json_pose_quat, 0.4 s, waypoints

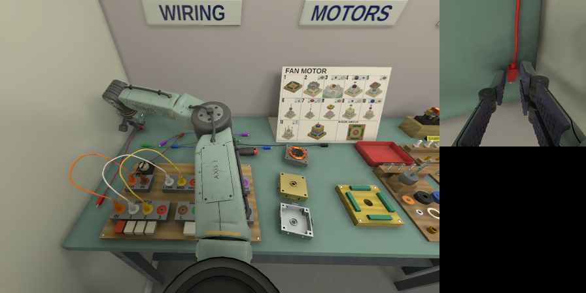R 877 382 29, 49 16 -86, 11 96 24, 19. Base. Camera 239 2 503, 73 2 -69, 2 -100 0
{"arm": {"position": [0.877, 0.382, 0.029], "rotation": [0.247, 0.083, 0.959, 0.106], "gripper": 0.019}, "base": [0.000, 0.000, 0.000]}

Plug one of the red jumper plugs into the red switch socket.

{"arm": {"position": [0.878, 0.384, 0.023], "rotation": [0.248, 0.084, 0.959, 0.106]}}
